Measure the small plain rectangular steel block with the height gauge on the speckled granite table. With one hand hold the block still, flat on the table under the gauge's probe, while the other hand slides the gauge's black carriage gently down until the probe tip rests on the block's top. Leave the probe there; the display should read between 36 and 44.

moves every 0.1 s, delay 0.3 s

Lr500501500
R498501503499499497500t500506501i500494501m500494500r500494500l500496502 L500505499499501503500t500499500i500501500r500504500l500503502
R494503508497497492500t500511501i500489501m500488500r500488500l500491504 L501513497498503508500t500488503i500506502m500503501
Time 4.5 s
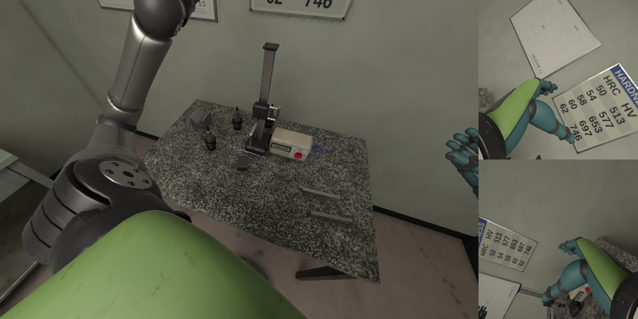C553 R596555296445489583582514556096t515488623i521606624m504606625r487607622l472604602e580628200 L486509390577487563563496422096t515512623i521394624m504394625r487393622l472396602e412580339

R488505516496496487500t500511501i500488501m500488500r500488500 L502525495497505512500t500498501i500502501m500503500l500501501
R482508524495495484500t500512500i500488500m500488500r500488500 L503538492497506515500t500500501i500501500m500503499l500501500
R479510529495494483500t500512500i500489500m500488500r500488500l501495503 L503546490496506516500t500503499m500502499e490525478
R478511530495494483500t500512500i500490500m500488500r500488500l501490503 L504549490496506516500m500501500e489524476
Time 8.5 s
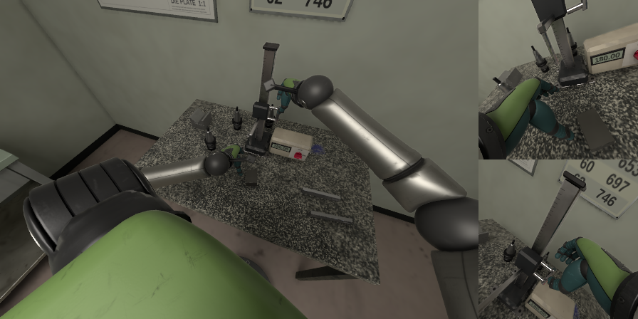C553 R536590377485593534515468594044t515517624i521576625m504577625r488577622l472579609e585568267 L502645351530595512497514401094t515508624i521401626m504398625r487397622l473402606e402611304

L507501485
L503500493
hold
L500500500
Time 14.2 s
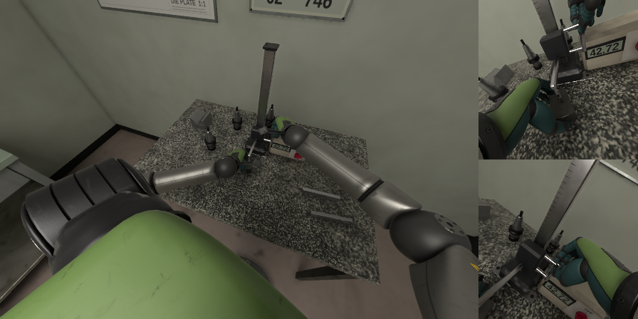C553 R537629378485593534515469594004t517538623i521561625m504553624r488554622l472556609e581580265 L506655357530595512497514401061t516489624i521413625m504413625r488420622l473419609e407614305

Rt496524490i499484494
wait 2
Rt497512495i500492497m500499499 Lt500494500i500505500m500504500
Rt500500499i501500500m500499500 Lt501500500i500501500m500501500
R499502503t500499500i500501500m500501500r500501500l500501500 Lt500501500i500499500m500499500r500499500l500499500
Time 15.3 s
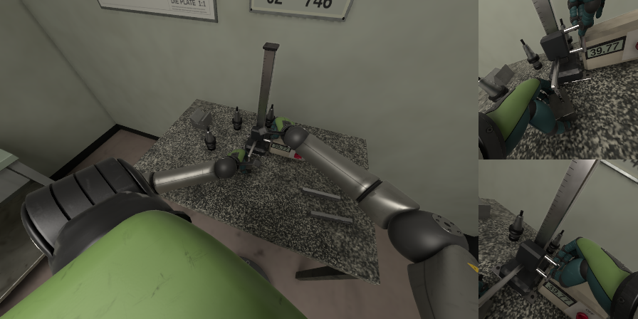C553 R537629378485593534514468594010t517534624i521562625m504555624r488555622l472557609e581581265 L506655357530595512497514401065t515490624i521410625m504411626r488419622l473417609e407614305

R501481496t498481501i500516500m500515501r500516500l500516501 L494479499t500514500i500492501r500484500l500488496
R502474492t499488500i500510500m500513500l501513500 L491472499i500497500m500496500l500492496
R502470488t500495500i500504500r500511500e517484495 L490467498e488483510
R503471485i500499500m500505500e518484494 L490467497e488482511
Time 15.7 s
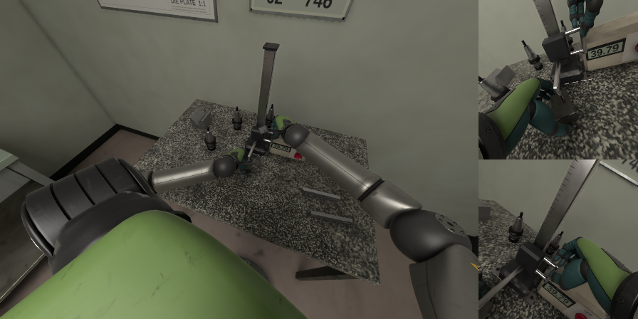C553 R537626378485593534514468594033t516523624i521573625m504569625r488566621l471572609e583579265 L505652357530595512497514401089t515503625i521399625m504400626r488403622l472405607e405612306

R504473483500500500500i500499500e518486492 L490467495l500499500e489482509
R504475481e518488491 L490467494e490483508
R503480484e515491492 L492474494e492486506
R502487489500500500500e510494494 L494483495e495490504
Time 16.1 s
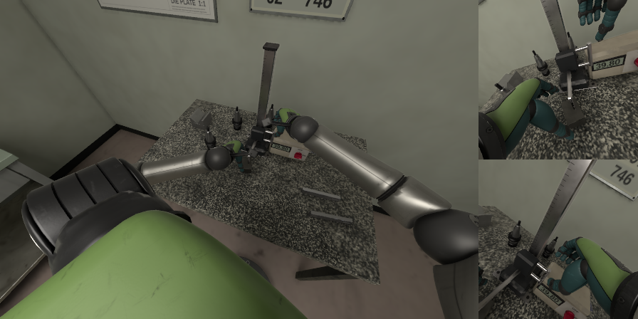C553 R538613372485593534514468594050t515515624i521580625m504579625r488579622l473581609e590572262 L501638356530595512497514401093t515508624i521402627m504398626r488397622l472399604e400605310

R501493494 L497491498
R501498498
hold
L500500500
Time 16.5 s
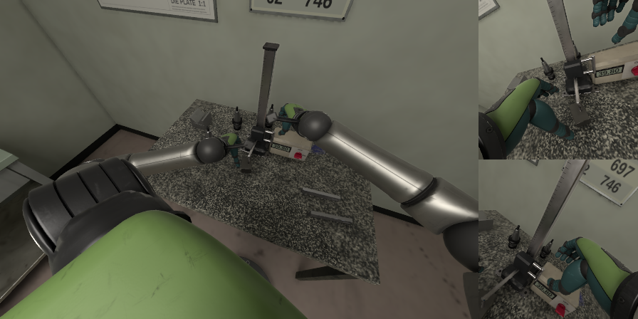C553 R539606366485593534514468594050t515515624i521579625m504579625r488580622l473581609e594570259 L497628354530595512497514401093t515508624i521402627m504398626r488397622l472399604e398600312

hold
hold
hold
hold
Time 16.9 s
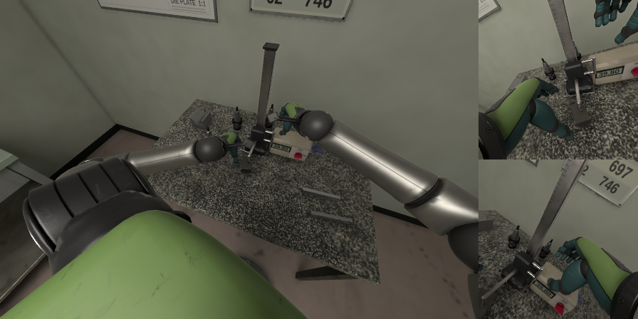C553 R539605366485593534514468594050t515515624i521579625m504579625r488580622l473581609e595569259 L497627353530595512497514401093t515508624i521402627m504398626r488397622l472399604e398600312

hold
hold
hold
hold
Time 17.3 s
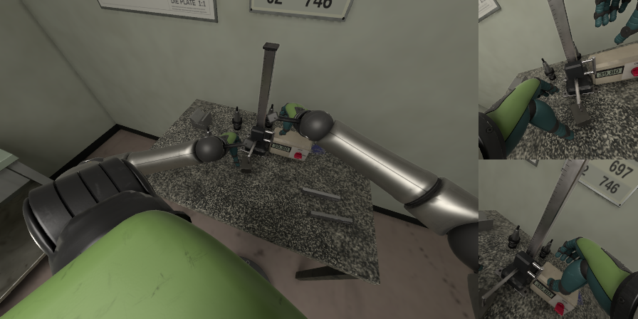C553 R539605366485593534514468594050t515515624i521579625m504579625r488580622l473581609e595569259 L497627353530595512497514401093t515508624i521402627m504398626r488397622l472399604e398600312

done
